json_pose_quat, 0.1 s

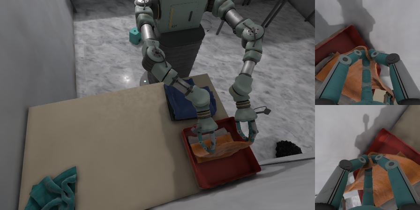R 841 -98 185, 90 0 -44, -44 1 -90, 1, tips 0 -5 148, 7 9 148, -7 7 148. L 845 99 194, 89 0 -45, 45 0 89, 0, tips 0 8 147, 5 -6 147, -5 -7 147. Base. Camera 888 -405 897, -41 16 -90, 27 96 5
{"right": {"position": [0.841, -0.098, 0.185], "rotation": [0.372, -0.598, 0.604, -0.373], "gripper": 0.001, "thumb": [0.000, -0.005, 0.148], "index": [0.007, 0.009, 0.148], "middle": [-0.007, 0.007, 0.148]}, "left": {"position": [0.845, 0.099, 0.194], "rotation": [0.373, 0.603, 0.601, 0.370], "gripper": 0.000, "thumb": [0.000, 0.008, 0.147], "index": [0.005, -0.006, 0.147], "middle": [-0.005, -0.007, 0.147]}, "base": [0.000, 0.000, 0.000]}

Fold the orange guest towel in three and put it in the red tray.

{"right": {"position": [0.853, -0.099, 0.173], "rotation": [0.376, -0.596, 0.600, -0.379], "gripper": 0.040, "thumb": [0.000, 0.025, 0.127], "index": [-0.025, -0.014, 0.117], "middle": [0.025, -0.015, 0.117]}, "left": {"position": [0.857, 0.099, 0.180], "rotation": [0.378, 0.600, 0.598, 0.375], "gripper": 0.037, "thumb": [0.000, -0.019, 0.128], "index": [-0.028, 0.016, 0.116], "middle": [0.025, 0.015, 0.118]}}
